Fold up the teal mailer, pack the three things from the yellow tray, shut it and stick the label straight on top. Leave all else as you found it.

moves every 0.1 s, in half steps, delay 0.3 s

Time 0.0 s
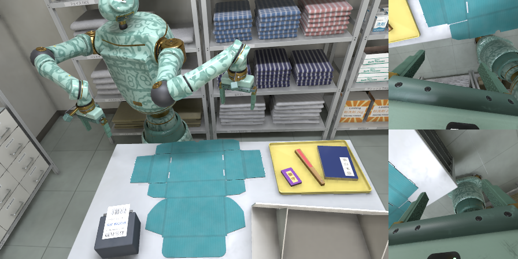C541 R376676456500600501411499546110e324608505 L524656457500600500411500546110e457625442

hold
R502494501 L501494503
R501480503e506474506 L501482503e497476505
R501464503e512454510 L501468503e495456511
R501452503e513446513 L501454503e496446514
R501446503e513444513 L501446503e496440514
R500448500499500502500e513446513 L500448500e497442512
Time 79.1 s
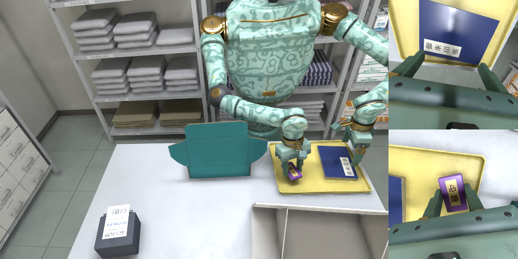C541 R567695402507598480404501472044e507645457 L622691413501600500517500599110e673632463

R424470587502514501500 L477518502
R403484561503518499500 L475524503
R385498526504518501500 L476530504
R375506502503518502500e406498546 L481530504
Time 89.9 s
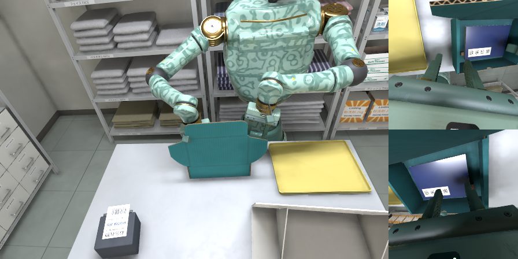C541 R488684428522598498402522504045e442638492 L540672425480598493408483535045e618625446

R522468500492444502500e514502478 L614488464496556495500
R524470499491434503500e518506476 L612488460496554495500
R528472501491430503500e519502471 L611488458496554495500
R531474501491432503500e519502471 L611488458494554494500
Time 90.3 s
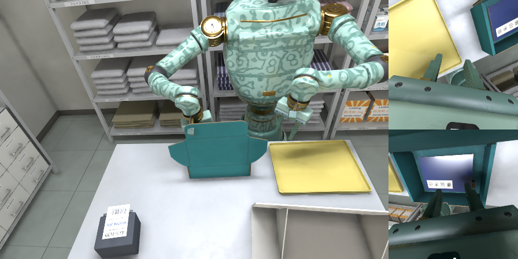C541 R491676428521598500404521483045e442635490 L565669421481598498429488569045e640625446

R532478499492432502500 L611488458493554496500
R532478499492432502500 L608488458493552496500
R533478500491432503500 L602488461495548497500
R535478501491432503500 L589490465496544495500
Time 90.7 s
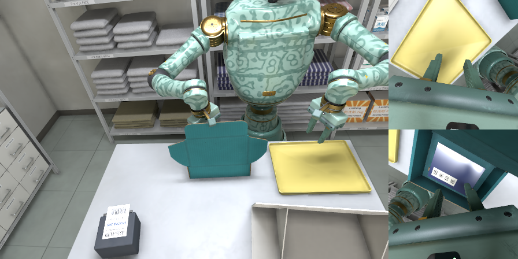C541 R497670428519598503425516435045e446636484 L589666412485599502463493592045e655625450

R531480501492436502500e524504475 L570492474496534495500e515504510
R526482500492444502500e522506481 L547494483497524498500
R521486501493458500500 L524496492498512499500
R513490502494470501500 L508498498
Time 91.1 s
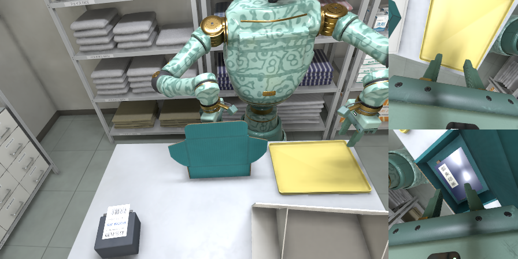C541 R505666427515599504468509406045e451635478 L610664404488599504497496600045e664624454

R506494502499484502500
hold
hold
hold
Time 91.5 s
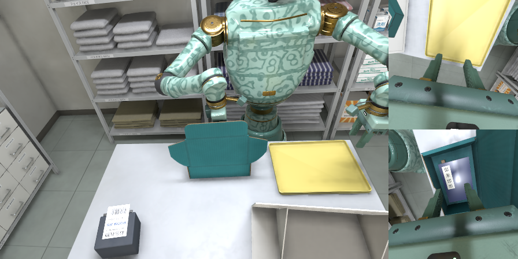C541 R508663427513599504497504400045e454636474 L615663403489599504505497600045e665625455

hold
hold
hold
L499498502
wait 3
B499498500
B498492500
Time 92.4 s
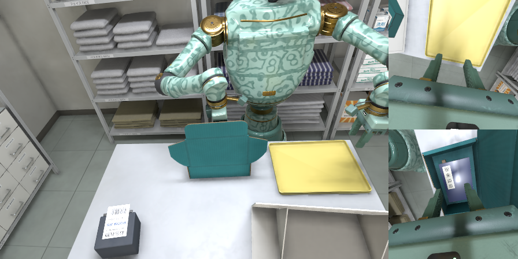C541 R509663427513599504497505400045e455635474 L614663403489599504504497600045e665625455

B496484500
B493475500
B491467500
B489461500
B488457500
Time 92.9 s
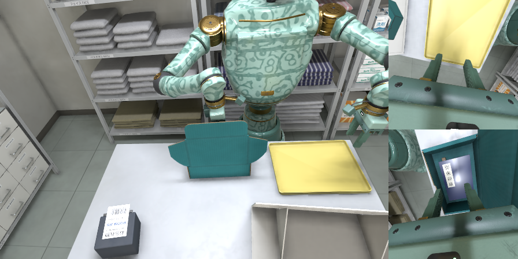C541 R506663428513599504497505400045e451635475 L611663403489599504504497600045e661625456

B487453500
B486451500
B486450500
B486452501
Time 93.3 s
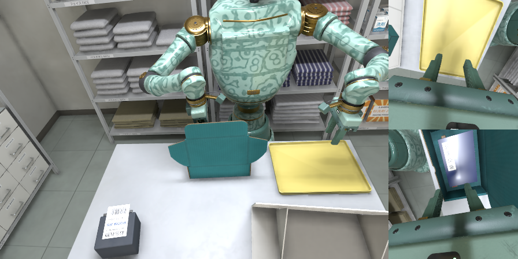C541 R489663434513599504497505400045e435635480 L595663409489599504504497600045e645625461

B487454501
B488459500
B490464500
B492471500
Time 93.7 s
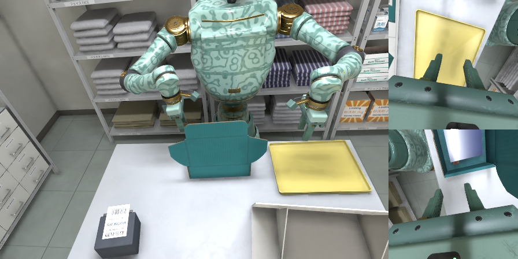C541 R467663441513599504497505400045e413635487 L573663416489599504504497600045e624625468

B494478500
B496487500
hold
hold
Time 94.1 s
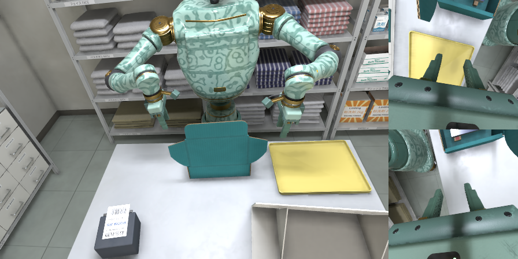C541 R451663446513599504497505400045e398635492 L557663421489599504504497600045e608625474

hold
hold
hold
hold
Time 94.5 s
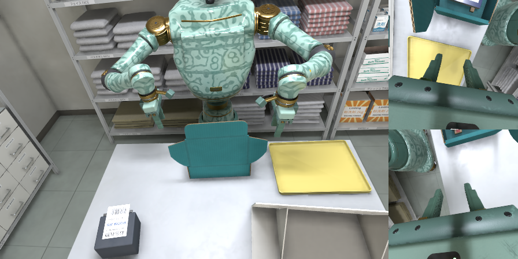C541 R449663447513599504497505400045e394635493 L554663422489599504504497600045e605625475

hold
R501500477e508490488 L499500487
R498500448e521488475 L497500472
R499500418498502499500 L496500452
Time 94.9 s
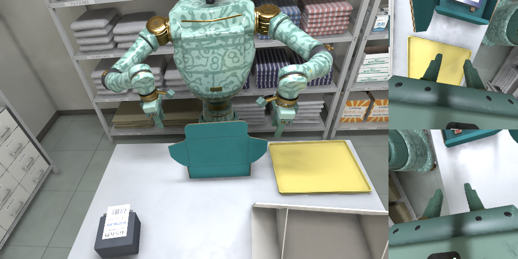C541 R449663447513599504497505400045e394635493 L554663422489599504504497600045e605625475

R499500395 L490500441497500501500
R501500384497502501500 L476498446
R508498388 L460498459
R535498418e593492453 L449498479
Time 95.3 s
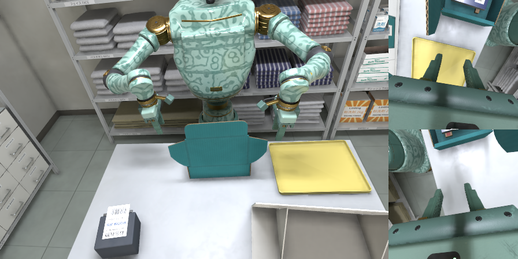C541 R448663436513599504497505400045e399633488 L554663416489599504504496600045e600624472

R560500451494502501500 L449498493496500499500
R564500475 L458498502
R551498491497502501460 L469498504498500499460
R527498499498500499460 L483498504500500500460
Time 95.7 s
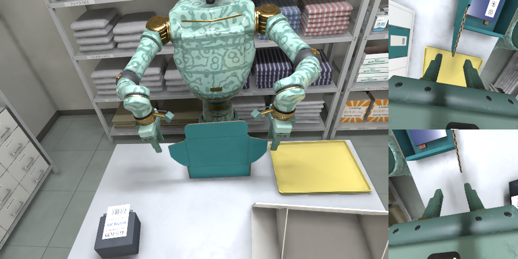C541 R452663414514599504496505400045e418631476 L546663407489599503504497600045e587622467

R509498501498500499460 L494498501500500500472
R503498502498500499487
R502498504500502500500 L501498503500498500500
R503498507497510501500 L500498507497490501500
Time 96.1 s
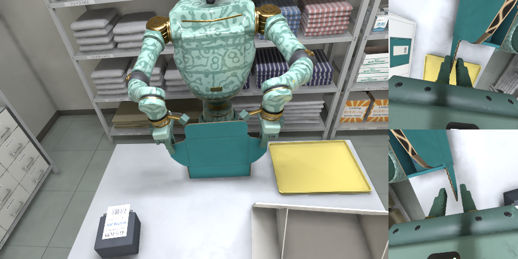C541 R462663410513599502495503400013e427630473 L539663407490599502504499600003e583622466

R503500514497520501500 L498498513497480501500
R504500519497536501500 L497498519497462501500
R508498524500552500500 L495498526500446500500
R510500528500562500500 L491498528499440502500
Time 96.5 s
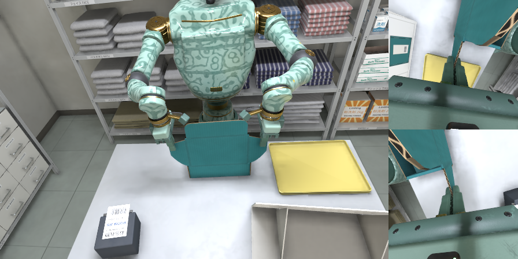C541 R462663411513599501491502400002e426631473 L539663407490599500501500600003e585623466

R514500530498564499500 L488498530497438501500
R516500530496564499500e478506512 L485498531497436501500
R519500526497564498500 L481500529496436502500
R522502524497564498500 L479500525498436503500
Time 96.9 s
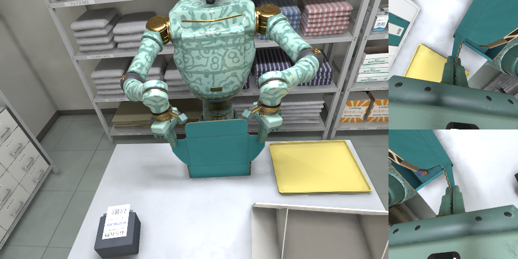C541 R463663415512599495457500410002e419632476 L539663412490599494466502594003e591623468

R525502521497564498500 L478500524498436503500
R527502520495564497500 L476500522495438504500
R527504520491562496500 L474502521492438505500e493496496
R527506520484558495500 L473506523487442506500
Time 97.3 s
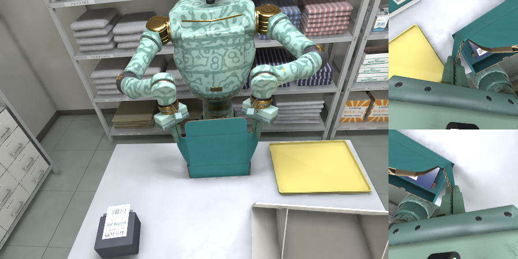C541 R467664421508599486419498441002e415632478 L535664418493599486425504566003e595621469

R526512522478554493500e498516506 L475510524478446507500
R522520529467546493500e492532516 L480520530467456510500
R519530534454536494500e484546528 L484530535455464511500
R514540538446524496500e483562541 L489540538446478510500
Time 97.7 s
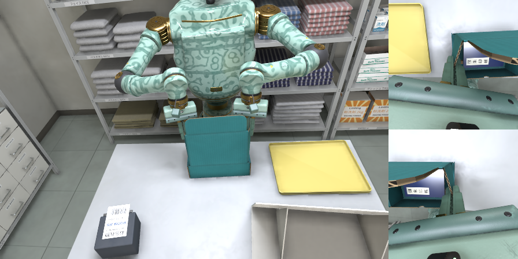C541 R472665425502597477401498484002e414631478 L530665422498597476403504524003e595620469

R509544537442512498500e484570550 L495546537444490509500
R505540529450504501500e488560545 L496544531451496506500
R502532518462500504500e491540532 L499536523463502502500
R496520509478490512500e488512518 L504522512478512493500
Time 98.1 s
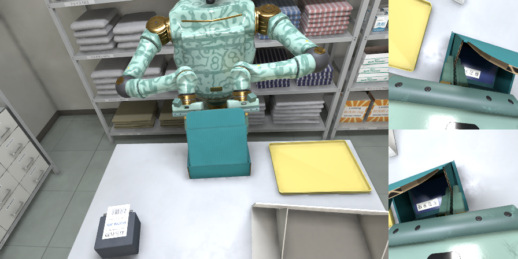C541 R476671432497584446401505513002e411641484 L527671429501583445400499497003e598626472

R491510506491482518523e484492506 L507512507491518485500
R493502503497488515500e488488500 L505504503499514487500
R497500501500496507500
L501502503
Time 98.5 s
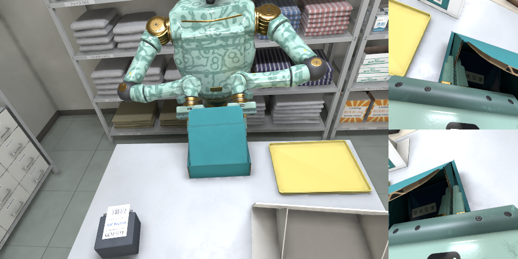C541 R476678436496565424401506510002e407650492 L527678433499563422400497499003e600636476

R499500502
R500490512
R498478525502498501500
R489466536510482507500
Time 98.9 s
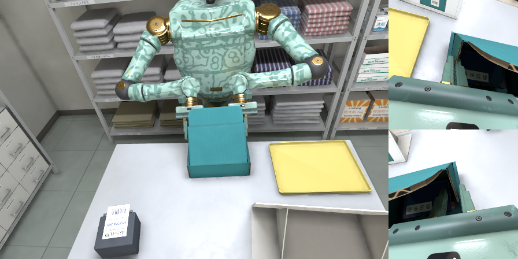C541 R475679437497564423400500504025e406648492 L528678434498562422400503505003e601635476

R476460537517466514500
R456464527524458518500 L499502502
R439470513527452520500
R432474506529448519500
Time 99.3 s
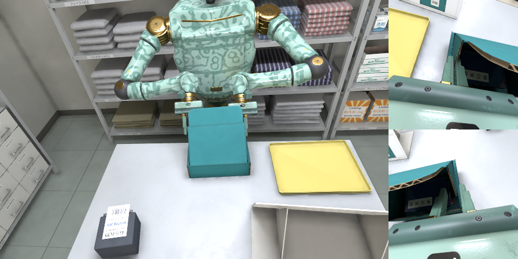C541 R474675441500566425400498498025e403646493 L528678434498562422400503505003e601635476

R437470502529450519500
R458454494529450519500
R483442486529450519540
R504436483526450519540
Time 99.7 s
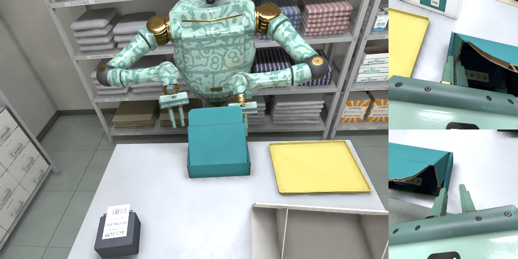C541 R463668445514580441408488462025e386630500 L528678434498562422400503505003e601635476

R521436483526450519540
R534440484529450519540
R543448485529450519531
R555470488527450520500
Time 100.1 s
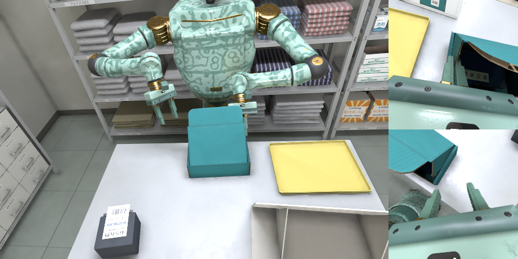C541 R458656443520592465431487429066e385618498 L528678434498562422400503505003e601635476

R566490493527450520500
R572502496526452519500
R572506499524456518500
R572508499515472510500
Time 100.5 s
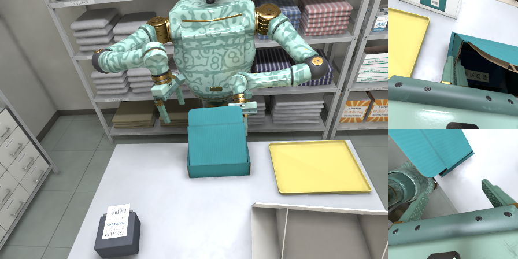C541 R467646439514599492465497406110e399608482 L528678434498562422400503505003e601635476

R570508498
R570510498
R570510498
R568516499
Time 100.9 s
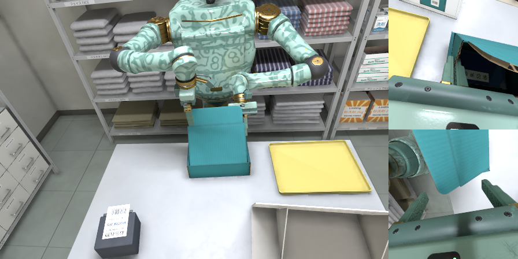C541 R483647439501599512495512401110e421603471 L528678434498562422400503505003e601635476

R563526498
R545544501e539538495
R527558503
R512560503
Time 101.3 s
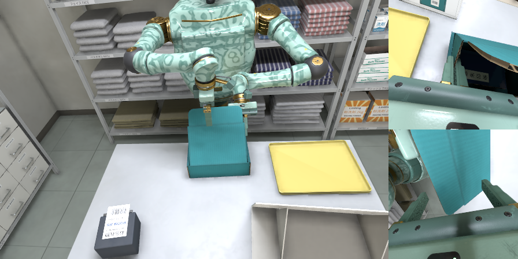C541 R498650438501599512495512401110e435604468 L528678434498562422400503505003e601635476

R508556503
R507544504
R505530503
R502516501
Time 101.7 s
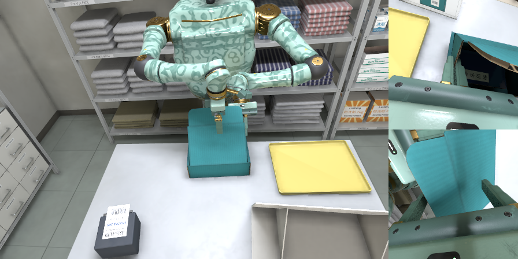C541 R505661439502599512495512401110e441613467 L528678434498562422400503505003e601635476

hold
hold
hold
R498506506500498500500 L500502500502500501523
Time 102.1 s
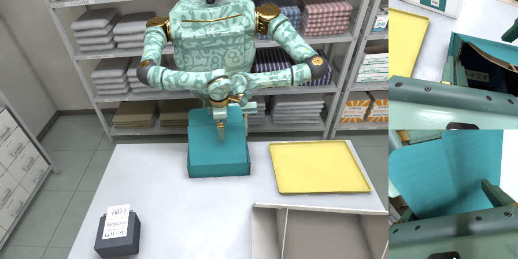C541 R506668439502599511495512401110e442618468 L528678434498562422400503505003e601635476

R498514511500496500500 L501500503
R499510509500496500500 L502494508500502500500
L501486517501508498500
L503476528507526493500
L510472535513544487500
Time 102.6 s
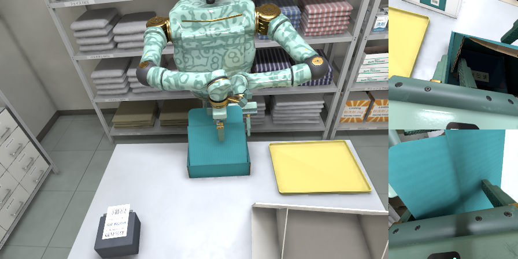C541 R506670440502599511496511401110e441619468 L528678434498563422400503505026e601635476

L525476528514554485500
R501502503 L538482518515556484500
L546488506515556484500
L549494494516556487500
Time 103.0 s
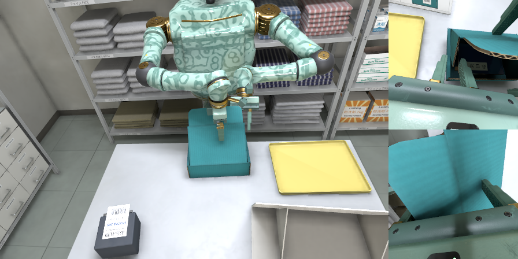C541 R506670440502599511497511401110e441619468 L529674440487567427403507523026e608629478

L546502485516554487500
L539508477514554485540
L516514468514556485540
L495522461514556485540
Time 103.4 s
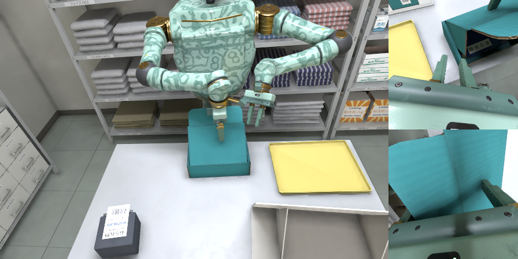C541 R506670440502599511497511401110e441619468 L539672441469578445423512562026e624617489

L480526461513554484517
L476526463513554484500
L474526466515556484500
L474526471514552485500
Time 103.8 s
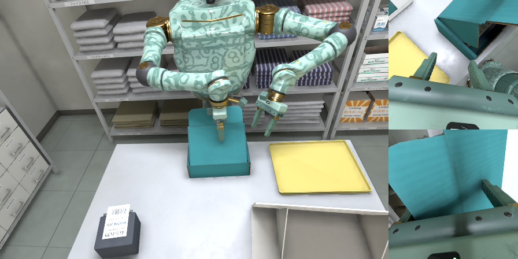C541 R506670440501599511497511401110e441619468 L543676435460587470455510589073e624611488

L470524476508534491500
L470522483503516495500
L477516492501506498500
L482512498e482502491
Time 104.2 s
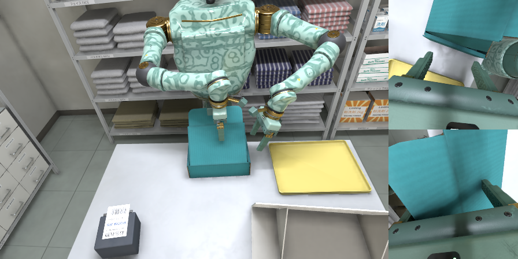C541 R506670440502599511497511401110e441619468 L537682427464593496495502600081e609613476

L488516500
L496520499
L499524502
L499522502
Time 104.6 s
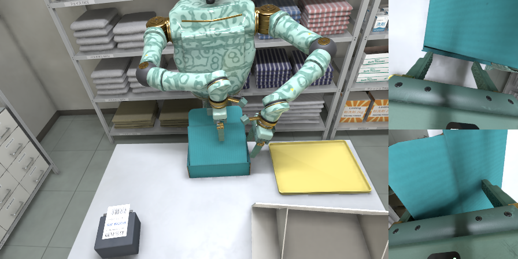C541 R506670440502599511497511401110e441619468 L532686424466594501503500600081e602616471

L501514503
R501502498497500501500 L501508503
R498506484480500501500 L501514503
R498508470461500501500 L501524503
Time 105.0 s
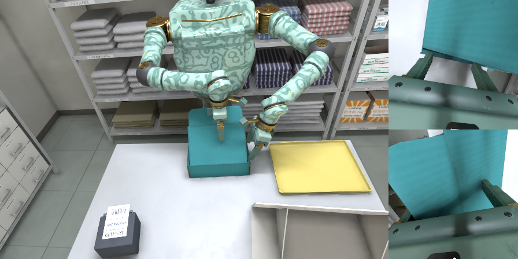C541 R506670440501599510497510401110e441619468 L531688424465594500503501600080e601617471

R497514465453500503500 L501526503
R498520463451502502500 L501526503
R499520461447502501500
R498518458444500502500
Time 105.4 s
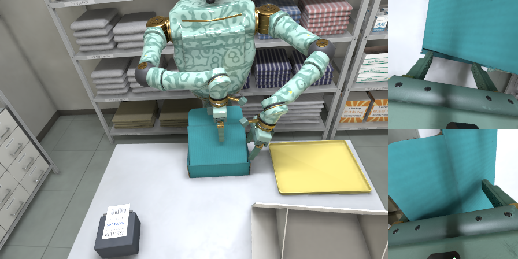C541 R506671438501600495497495400110e439620469 L531688424464593500503501600080e601618471

R497516460444500502500e489538510
R496514462444502502500
R497512465441502502500
R497508472440502501500
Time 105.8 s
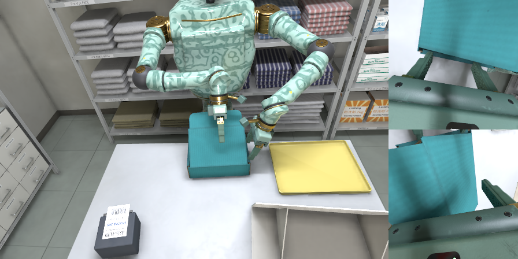C541 R506674431499590457497457410110e435625470 L531688424464593500502501600080e601618471

R498504477438502500500
R499502476440502501500
R499496468448500502500e516518505
R501490462461500501500
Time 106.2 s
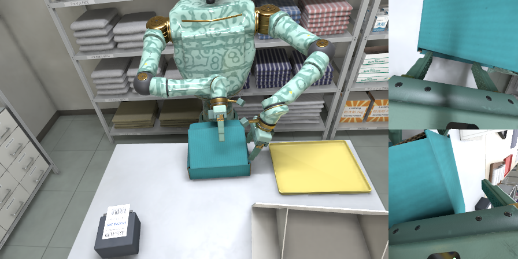C541 R506676426499565424498424435110e434632472 L531688424464593500502501600081e601618471

R499488461478500500500
R497490467
R497492479
R498496492503502502500
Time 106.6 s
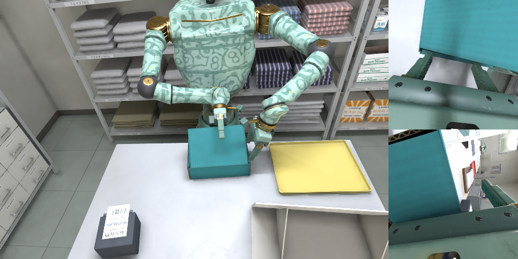C541 R506675420498533406498406467110e437637473 L531688424464593500502501600081e601618471

R497494515521502501500
R499486542540500500500e483482496
R500474562553500499500e483476494
R502464570559500498500e491472492
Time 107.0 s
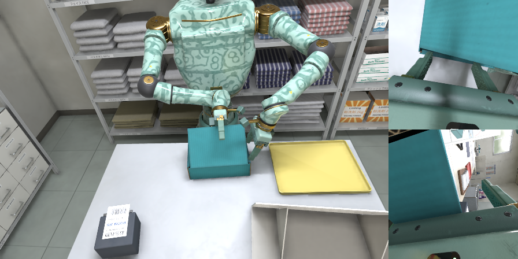C541 R506673416498531405498405469110e437635473 L531688424464593500502501600081e601618471

R501458572560502499500e498464489
R502454570559500498500e503450488
R502452559553500499500e504442486
R502454544543500500500
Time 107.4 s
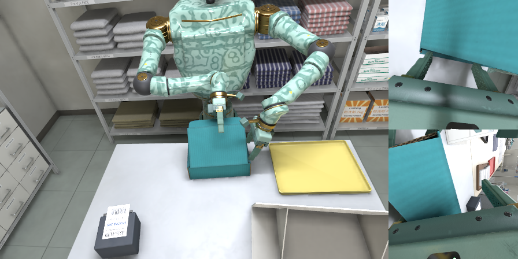C541 R506667429499563422497422437110e434631472 L531688424464593500502501600081e601618471

R503470525527500499500
hold
hold
hold
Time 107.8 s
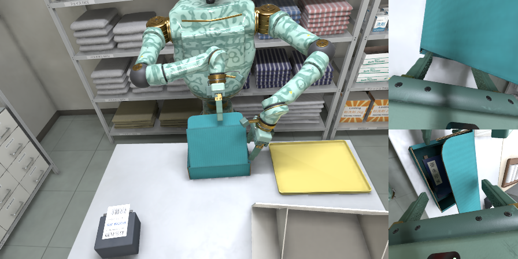C541 R506657442499587451497451413110e434620469 L531688424464593500502501600081e601618471

hold
hold
R499500497
R501502496
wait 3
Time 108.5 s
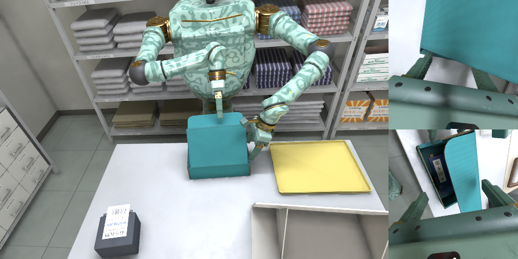C541 R506656443500589455496455411110e434618469 L531688424464593500502501600081e601618471

R493456460512496500500
R489420421519494500500
R492448409517496499500
R495500416512498500500e530518498
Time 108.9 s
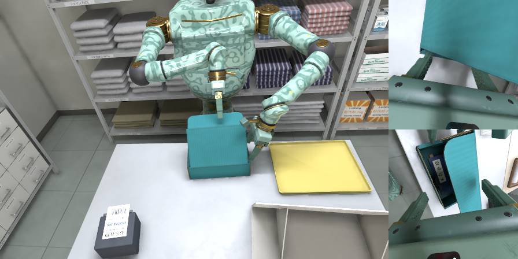C541 R506655442500590456497456410110e434618469 L531688424464593500502501600081e601618471

R497530446507500500500e523534501
R499540480504500501500
R500538512
R500538529
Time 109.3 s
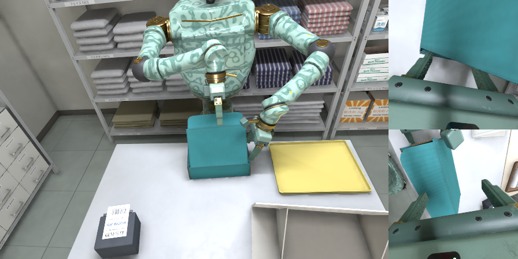C541 R505647424501594467499467406110e438614468 L531688424464593500502501600081e601618471

R500540533501500498500
R501542532503500499500
R500546526504500501500
R501554520507500500500
